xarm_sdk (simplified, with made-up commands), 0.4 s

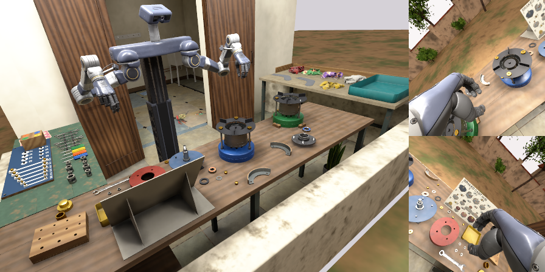R 368 -410 425, 0 0 -100, 100 8 0, 38, tips 15 20 125, 24 73 125, 6 73 126, -10 40 66, -21 39 60. L 372 397 415, 0 0 -100, -99 14 0, 26, tips 15 -26 124, 24 -68 125, 6 -68 125, -10 -41 65, -22 -39 59. Base. Camera 1484 -596 782, -76 46 -47, 56 83 -9
right.set_servo_cartesian([368.1, -409.7, 425.2, -179.9, 0.1, 94.6])
right.set_gripper_position(335)
right.move_thumb(15.0, 20.4, 124.7)
right.move_index(23.7, 73.1, 125.2)
right.move_middle(6.0, 73.5, 125.8)
right.move_ring(-9.6, 40.4, 66.0)
right.move_little(-21.3, 38.8, 59.6)
left.set_servo_cartesian([371.9, 397.1, 415.3, 179.8, -0.3, -97.9])
left.set_gripper_position(233)
left.move_thumb(15.4, -26.3, 124.4)
left.move_index(23.8, -67.6, 125.3)
left.move_middle(6.4, -67.8, 125.4)
left.move_ring(-9.9, -40.7, 65.4)
left.move_little(-21.5, -38.6, 59.1)
base.move(0.0, 0.0, 0.0)

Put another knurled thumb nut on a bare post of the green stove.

right.set_servo_cartesian([368.4, -410.6, 424.9, -179.9, 0.0, 94.6])
right.set_gripper_position(338)
right.move_thumb(14.8, 20.0, 124.4)
right.move_index(23.8, 73.5, 125.1)
right.move_middle(5.9, 73.4, 125.4)
right.move_little(-21.0, 39.0, 59.4)
left.set_servo_cartesian([371.1, 314.5, 366.7, 179.6, -0.2, -110.0])
left.set_gripper_position(356)
left.move_thumb(15.5, -19.1, 124.4)
left.move_index(23.8, -74.2, 125.3)
left.move_middle(6.3, -74.4, 125.4)
left.move_ring(-9.9, -40.7, 65.2)
left.move_little(-21.3, -38.6, 59.0)
